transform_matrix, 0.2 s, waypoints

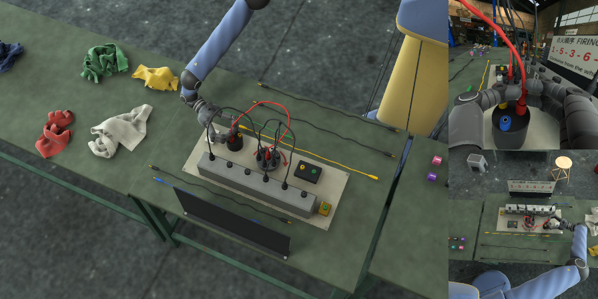R 755 -597 983, 26 95 -15, 97 -25 5, 4, tips 0 -14 157, 15 11 159, -15 14 159. Base. Camera 1499 -17 2623, -36 -31 -88, -50 86 -9
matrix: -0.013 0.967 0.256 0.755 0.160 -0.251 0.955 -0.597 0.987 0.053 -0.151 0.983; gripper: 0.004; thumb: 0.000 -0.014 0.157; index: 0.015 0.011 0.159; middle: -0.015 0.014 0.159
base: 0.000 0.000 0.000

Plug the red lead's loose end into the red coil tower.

matrix: -0.013 0.967 0.254 0.756 0.153 -0.249 0.956 -0.596 0.988 0.051 -0.145 0.981; gripper: 0.000; thumb: 0.000 0.003 0.147; index: 0.015 -0.001 0.151; middle: -0.015 0.000 0.151
